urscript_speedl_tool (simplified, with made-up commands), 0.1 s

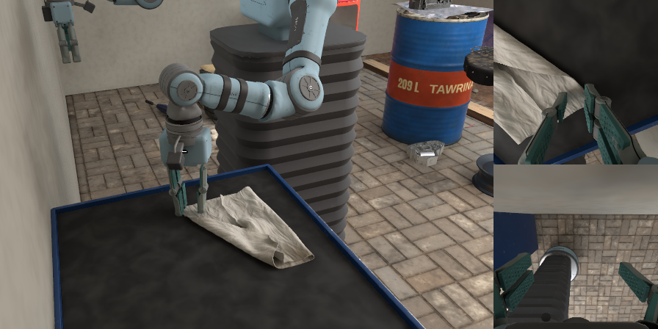R -490 330 1259, 0 100 0, -37 0 93, 120. L -113 474 733, 0 100 -1, -99 0 12, 27. Camera 1456, -1 47 88, 100 2 0

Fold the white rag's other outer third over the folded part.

right: speedl(in_tool([0.000, 0.000, 0.000, 0.00, 0.00, 0.00]), a=5)
right: rq_move(0)
left: speedl(in_tool([0.001, 0.006, -0.027, -0.05, -0.08, -1.63]), a=5)
left: rq_move(192)
